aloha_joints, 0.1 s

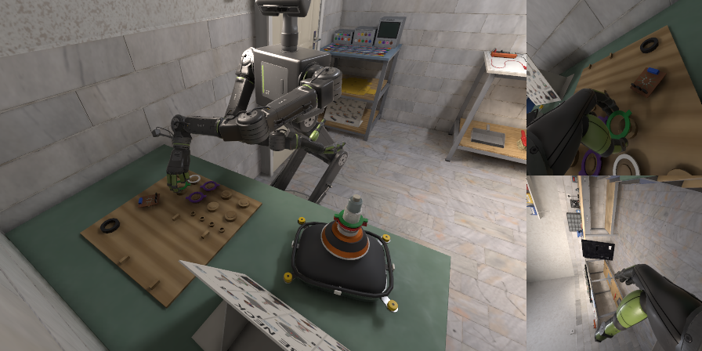R joints 40 -10 -91 95 -65 48 -119, 15 256 173, -93 11 34, -12 80 -59, 96, tips 15 -12 123, 21 106 124, 4 106 125, -13 107 122, -28 104 102. L joints 78 -1 -94 64 45 -96 112, 575 5 53, 2 2 -100, -70 -71 -2, 51, tips 15 -13 124, 24 -78 125, 6 -78 125, -10 -41 63, -21 -40 57. Torso joints 379. Base. Camera 753 774 650, -47 -63 -62, -79 62 -3
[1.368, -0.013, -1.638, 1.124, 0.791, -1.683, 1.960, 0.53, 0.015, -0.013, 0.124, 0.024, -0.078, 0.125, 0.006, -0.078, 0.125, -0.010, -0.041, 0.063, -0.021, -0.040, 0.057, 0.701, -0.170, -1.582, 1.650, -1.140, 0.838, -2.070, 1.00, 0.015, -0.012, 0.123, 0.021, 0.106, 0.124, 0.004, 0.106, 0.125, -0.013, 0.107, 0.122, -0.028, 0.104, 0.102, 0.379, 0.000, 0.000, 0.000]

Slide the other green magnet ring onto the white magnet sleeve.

[1.419, 0.174, -1.632, 1.369, 0.819, -1.712, 1.949, 0.37, 0.015, -0.020, 0.124, 0.024, -0.075, 0.124, 0.006, -0.074, 0.124, -0.010, -0.041, 0.060, -0.021, -0.040, 0.055, 0.702, -0.171, -1.582, 1.650, -1.140, 0.837, -2.069, 1.00, 0.015, -0.012, 0.123, 0.021, 0.106, 0.124, 0.004, 0.106, 0.125, -0.013, 0.107, 0.122, -0.028, 0.104, 0.102, 0.379, 0.000, 0.000, 0.000]
